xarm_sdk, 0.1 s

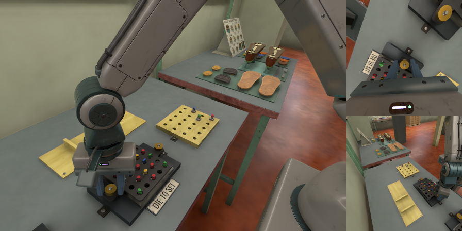R 459 211 58, 0 0 -100, 71 70 0, 33. Base. Camera 208 360 448, 48 -69 -55, -78 -62 9
arm.set_servo_cartesian([459.3, 211.3, 58.0, 179.8, 0.0, 134.4])
arm.set_gripper_position(256)
base.move(0.0, 0.0, 0.0)

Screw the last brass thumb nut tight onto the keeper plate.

arm.set_servo_cartesian([459.4, 211.4, 57.9, 179.9, 0.0, 163.9])
